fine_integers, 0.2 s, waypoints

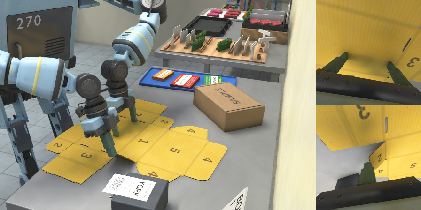R 589 -110 62, 36 7 -93, -25 97 -2, 0. L 441 79 16, 17 5 -98, -26 96 0, 109. Base. Camera 1294 -690 659, -60 67 -44, 73 68 2
58919,-11029,6168,-3606,27452,382,0,44064,7919,1628,-3917,29385,404,10928,0,0,0

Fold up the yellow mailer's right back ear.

58156,-7454,6182,-3738,27745,598,25,43908,8080,432,-3876,29489,910,11000,4,6,2
